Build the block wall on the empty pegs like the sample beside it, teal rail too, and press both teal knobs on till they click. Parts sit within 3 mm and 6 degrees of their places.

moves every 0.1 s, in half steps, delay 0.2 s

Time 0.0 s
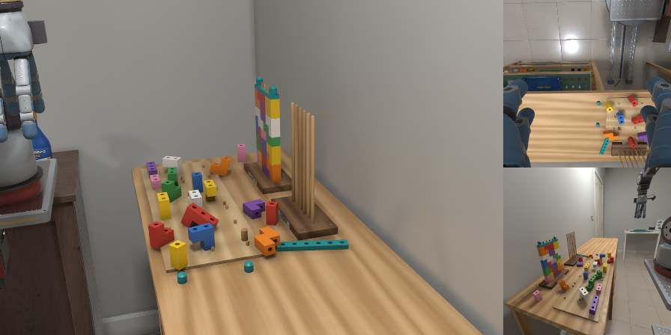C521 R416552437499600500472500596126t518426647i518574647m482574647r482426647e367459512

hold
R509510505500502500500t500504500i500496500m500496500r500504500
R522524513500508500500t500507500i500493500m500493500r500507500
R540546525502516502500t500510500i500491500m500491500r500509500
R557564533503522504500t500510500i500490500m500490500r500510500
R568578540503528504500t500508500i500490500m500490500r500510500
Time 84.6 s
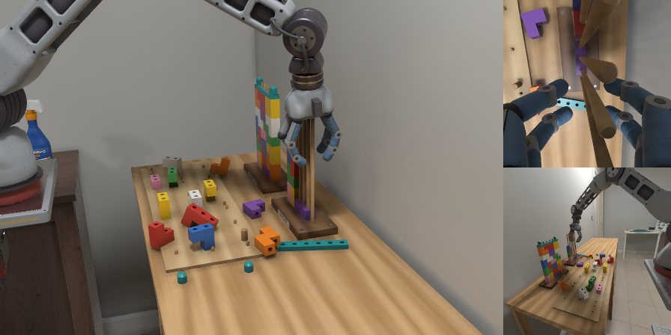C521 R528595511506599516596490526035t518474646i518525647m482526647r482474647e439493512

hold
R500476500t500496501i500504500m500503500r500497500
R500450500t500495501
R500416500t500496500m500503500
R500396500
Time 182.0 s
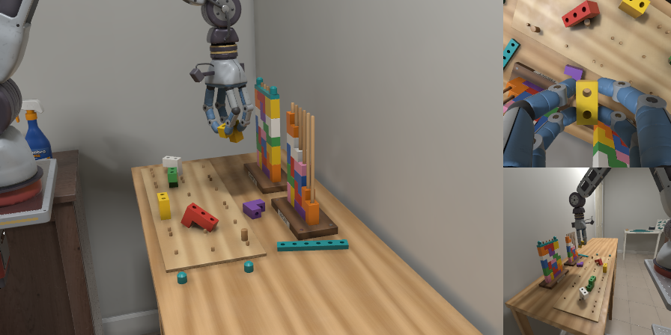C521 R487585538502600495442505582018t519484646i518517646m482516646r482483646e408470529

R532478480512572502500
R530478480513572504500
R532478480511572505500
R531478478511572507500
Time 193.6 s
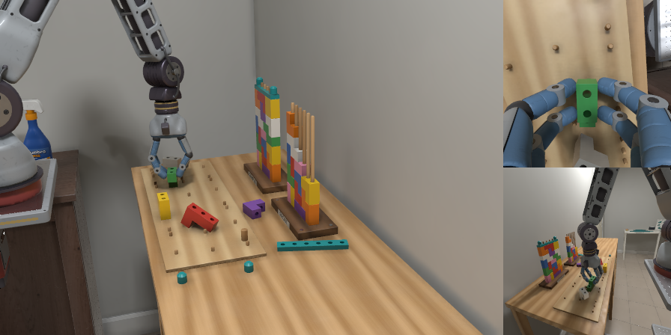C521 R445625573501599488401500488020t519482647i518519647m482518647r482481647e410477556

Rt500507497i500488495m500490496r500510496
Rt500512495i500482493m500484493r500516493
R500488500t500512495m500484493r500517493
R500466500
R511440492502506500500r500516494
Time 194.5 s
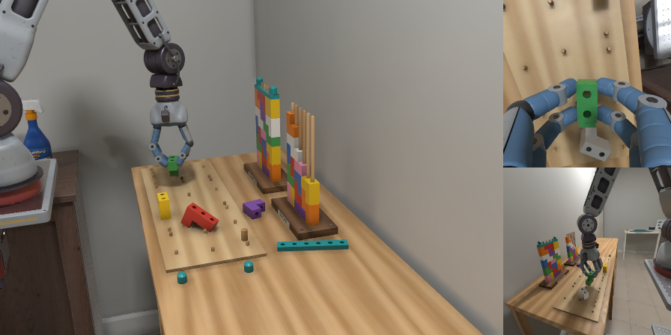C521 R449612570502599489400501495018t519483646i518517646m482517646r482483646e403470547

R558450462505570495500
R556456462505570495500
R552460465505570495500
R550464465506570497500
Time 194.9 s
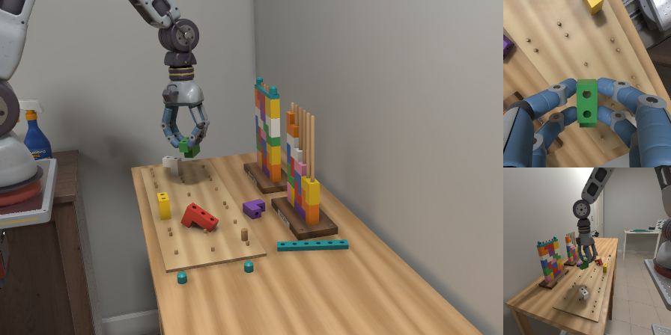C521 R460600563500600492408503539018t519483646i518517646m482517646r482483646e401468539

R550466465506570497500
R548468467504570497500
R546470468504570499500
R546470468504570499500
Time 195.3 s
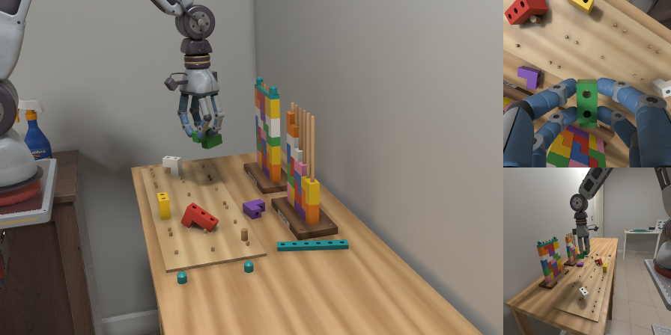C521 R470593556500600496437503578018t519483646i518517646m482517646r482483646e403468535

R548470467506570499500
R546468470506570501500
R546468468504570501500
R546468468504570501500
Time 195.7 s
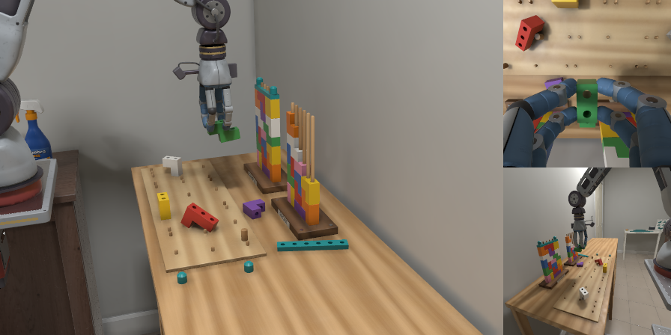C521 R479587550499600500481500598018t519483646i518517646m482517646r482483646e406469531

R548468467504570503500
R548470467504572503500
R550468467505570505500
R550466465505570505500
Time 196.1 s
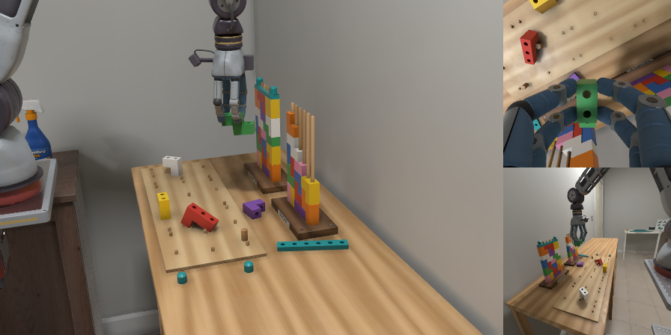C521 R490580543498600504536497593018t519483646i518517646m482517646r482483646e410471528

R554466463505570505500
R556462462503570506500
R559460460503570508500
R565456455503566508500
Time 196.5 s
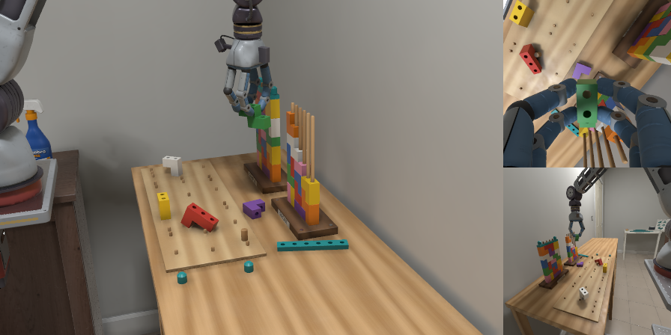C521 R499573537498600508571496570018t519483646i518517646m482517646r482483646e415473525

R572452450503560508500
R580448447503542504500
R584448445502522502500
R570464452500506500500
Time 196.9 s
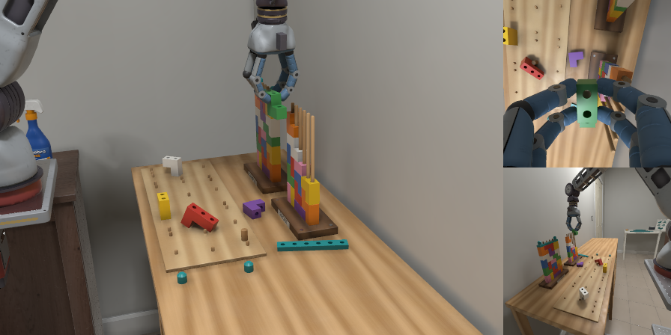C521 R515563526497599512595500530018t519483646i518517646m482517646r482483646e425480520

R550496465
R526514482
R511512492
hold
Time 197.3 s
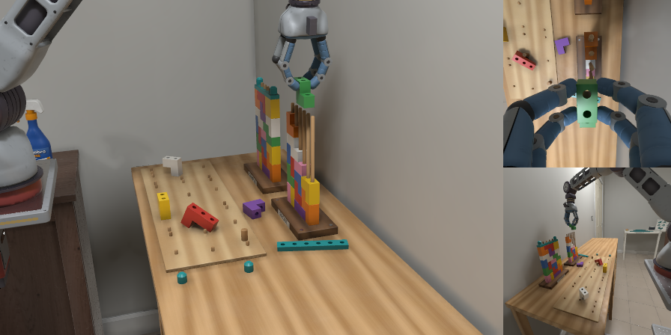C521 R526560519496599512596500527018t519483646i518517646m482517646r482483646e434488517

hold
hold
R500506502500498500500
R501510504502498500500
R501514504
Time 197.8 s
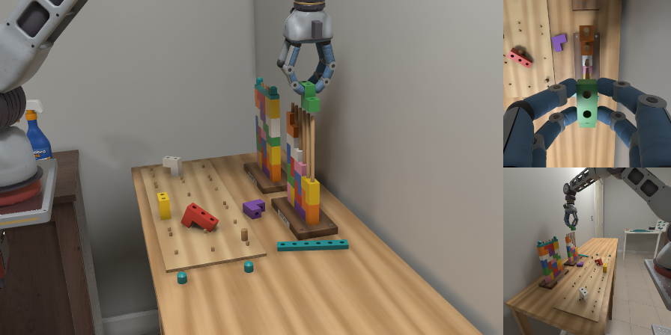C521 R526560519497599512596500528018t519483646i518517646m482517646r482483646e434488517

R500512502
R500514500
R500514500
R500522500
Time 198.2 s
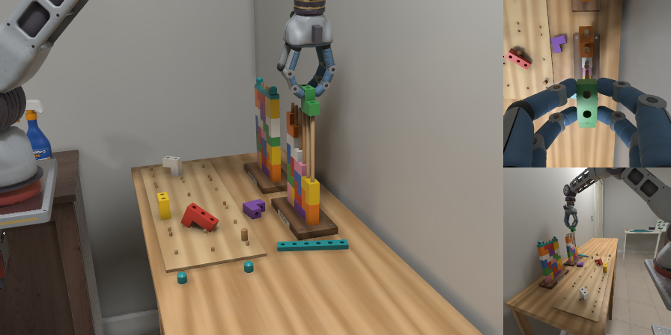C521 R526563520497599513596499528018t519483646i518517646m482517646r482483646e435488517

R500528500
R500532500
R500534500
R500554500
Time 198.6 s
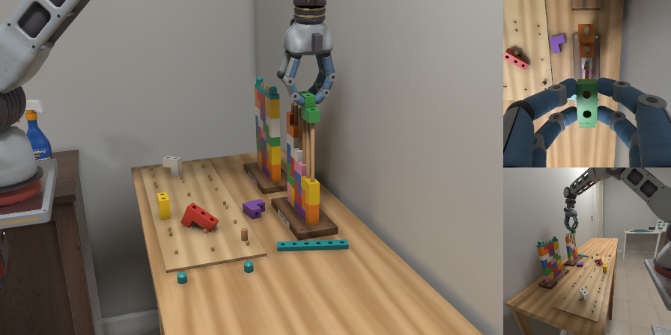C521 R526568520497599513596500528018t519483646i518517646m482517646r482483646e435489517

R502574500
R502586500
R502584500
R500566500
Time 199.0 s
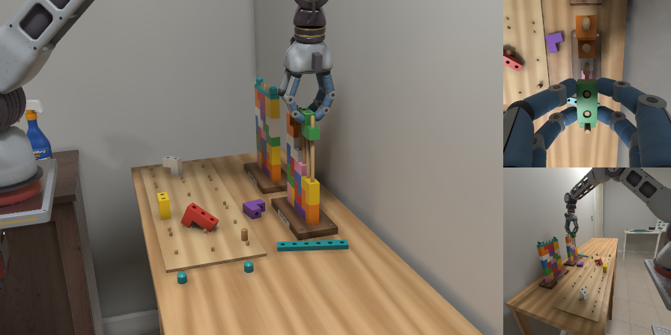C521 R526582519497599513596500528018t519483646i518517646m482517646r482483646e438492517

R500544500
R500526500
R500516500
R500508500
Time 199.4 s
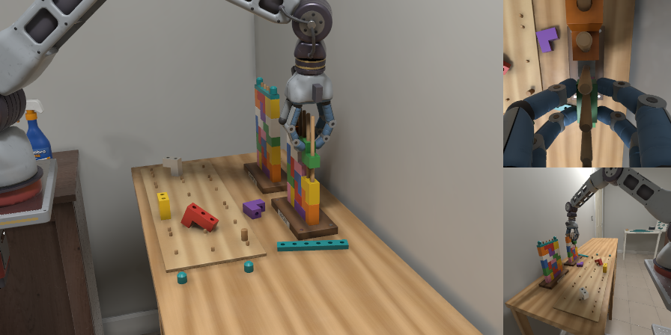C521 R526592519497599513596500528018t519483646i518517646m482517646r482483646e441495516

hold
hold
hold
Rt500506498i500492498m500492497r500509497
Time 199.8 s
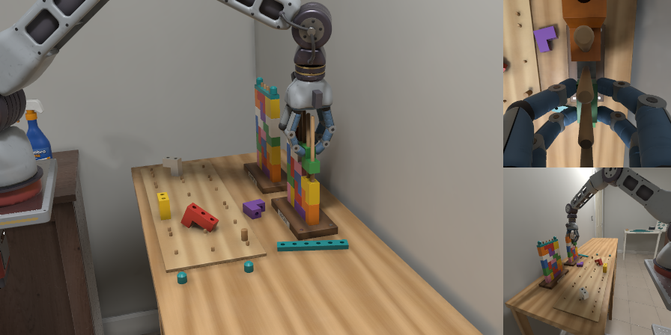C521 R526593519497599513596500528018t519483646i518517646m482517646r482483646e441495516

Rt500501500i500499500m500499500r500501500
Rt500499500i500501500m500501500r500499500
hold
Rt500499500r500499500
Ri500501500m500501500
Rt500495500i500505500m500505500r500495500
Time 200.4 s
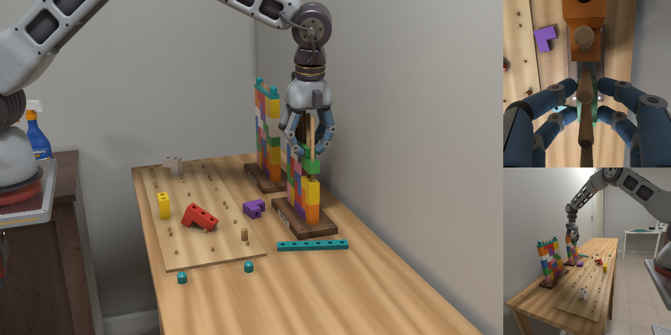C521 R526593520497599513596499528022t519481647i518519647m482519647r482481647e441495516

Rt500491500i500508500m500509500r500492500
Rt500491500i500509500m500509500r500491500
Rr500494500
hold
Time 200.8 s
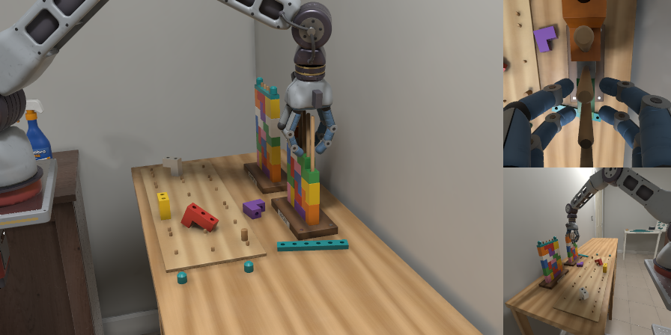C521 R526593520497599513596499528034t519474647i518525647m482525647r482475647e441495516

hold
hold
R500498500
R500486500
R500466500
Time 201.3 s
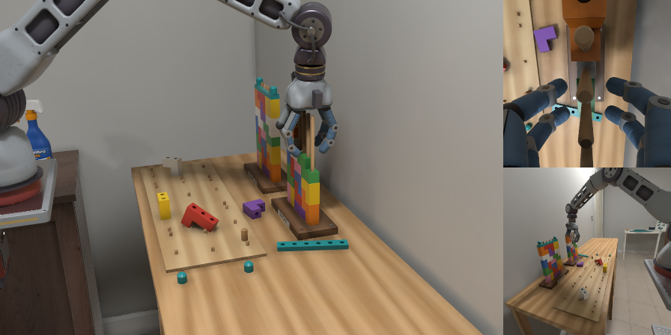C521 R526593519497599513596500528042t519471647i518529647m482529647r482471647e441495516

R498436502
R497408504
R485392512500498500500
R471394526500496500500
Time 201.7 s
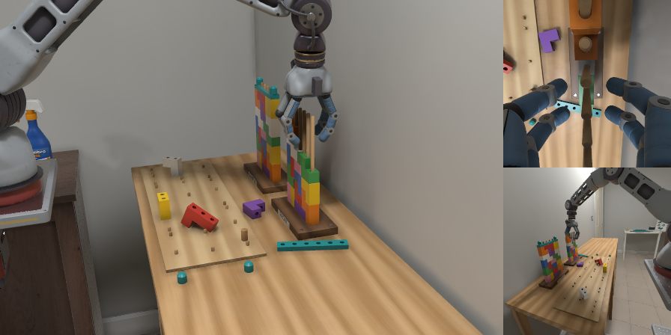C521 R526582520497599513596499528043t519471647i518529647m482529647r482471647e438491517

R451418545498492498500
R434450563498488498500
R421486575498482498500
R417514577498480498500
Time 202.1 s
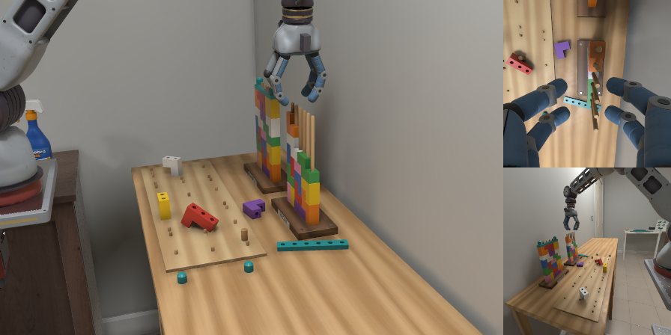C521 R517565528498599511594499533043t519471647i518529647m482529647r482471647e427481521

R417532577498476498500
R417540575497474496500
R419544575497474496500
R419544575498474498500
